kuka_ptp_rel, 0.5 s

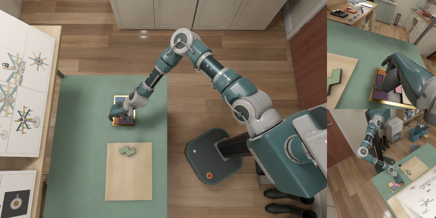R joints 23 81 -60 93 27 -23 103, 489 -462 70, 25 30 -92, 77 -64 0, 42, tips 15 7 125, 14 86 126, 6 43 74, -10 41 66, -22 39 59. Torso joints 856. Base. Camera 400 -165 1172, -13 -21 -97, -86 50 0

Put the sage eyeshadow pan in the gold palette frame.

PTP_REL {A1 -3.28, A2 -8.25, A3 6.31, A4 9.00, A5 -11.86, A6 -26.53, A7 21.65}
GRIP(42.6)
